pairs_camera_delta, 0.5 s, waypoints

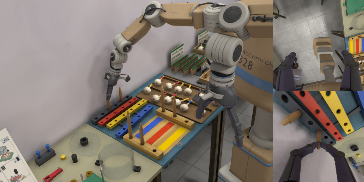R -148 29 1607, -26 82 51, 7 54 -84, 3, tips 0 -10 145, 0 10 146. L 223 100 852, 8 84 54, -56 -41 72, 126, tips 0 75 146, 0 -74 147. Base. Camera 994, -8 -84 -54

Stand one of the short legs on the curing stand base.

R: position x=+12 y=-35 z=-32 rotation rx=-0.2 ry=-1.9 rz=-1.2 grip=-3 thumb thumb_x=+0 thumb_y=+11 thumb_z=-5 index index_x=+0 index_y=-18 index_z=-8 | L: position x=+0 y=+0 z=+0 rotation rx=+0.0 ry=+0.0 rz=+0.0 | base forward=+0 left=+0 turn_left=+0.0
